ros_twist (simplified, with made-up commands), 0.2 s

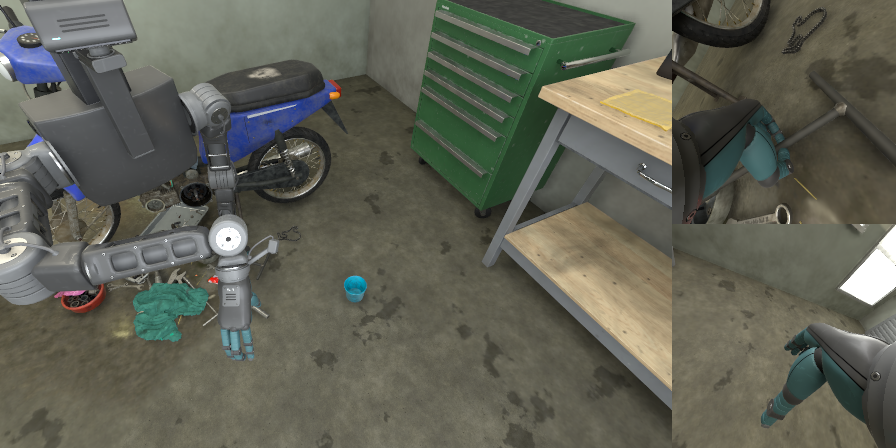R 633 -68 690, 1 9 -100, 67 -74 -7, 96, tips 15 -12 123, 21 106 124, 4 106 125, -13 107 122. L -60 241 16, -7 -21 -98, 55 -82 14, 0, tips 17 -35 105, 19 -55 108, 6 -43 65, -10 -42 57. Base. Camera 1005 -194 1370, -48 50 -72, 72 69 0

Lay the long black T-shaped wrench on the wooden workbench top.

right_twist: {linear: {x: -0.001, y: 0.000, z: 0.073}, angular: {x: 0.00, y: 0.00, z: 0.00}}
right_gripper: {position: 0.096}
right_thumb: {thumb_x: 0.000, thumb_y: 0.000, thumb_z: 0.000}
right_index: {index_x: 0.000, index_y: 0.000, index_z: 0.000}
right_middle: {middle_x: 0.000, middle_y: 0.000, middle_z: 0.000}
right_ring: {ring_x: 0.000, ring_y: 0.000, ring_z: 0.000}
left_twist: {linear: {x: 0.000, y: -0.002, z: 0.073}, angular: {x: 0.00, y: 0.00, z: 0.00}}
left_gripper: {position: 0.000}
left_thumb: {thumb_x: 0.000, thumb_y: 0.000, thumb_z: 0.000}
left_index: {index_x: 0.000, index_y: 0.000, index_z: 0.000}
left_middle: {middle_x: 0.000, middle_y: -0.005, middle_z: -0.008}
left_ring: {ring_x: 0.000, ring_y: -0.005, ring_z: -0.003}
cmd_vel: {linear: {x: 0.000, y: 0.000}, angular: {z: 0.00}}
